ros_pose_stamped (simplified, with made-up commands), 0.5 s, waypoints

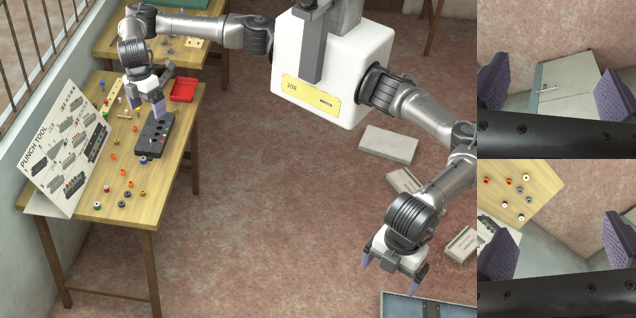R 460 -309 360, 2 21 -98, 1 98 21, 94. L 577 511 436, 0 0 -100, 0 100 0, 94. Base. Camera 1327 685 1428, -57 -44 -70, -62 78 2
right_pose: {position: {x: 0.4597, y: -0.3094, z: 0.3597}, orientation: {x: 0.007, y: 0.994, z: 0.108, w: 0.009}}
right_gripper: {position: 0.0940}
left_pose: {position: {x: 0.5771, y: 0.5110, z: 0.4358}, orientation: {x: 0.000, y: -1.000, z: 0.000, w: 0.000}}
left_gripper: {position: 0.0940}
base: {forward: 0.0000, left: 0.0000, turn_left: 0.000}

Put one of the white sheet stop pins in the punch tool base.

right_pose: {position: {x: 0.4730, y: -0.3518, z: 0.2657}, orientation: {x: 0.140, y: 0.972, z: 0.188, w: 0.000}}
left_pose: {position: {x: 0.5771, y: 0.5110, z: 0.4361}, orientation: {x: 0.000, y: -1.000, z: 0.000, w: 0.000}}
base: {forward: -0.0001, left: 0.0000, turn_left: 0.000}
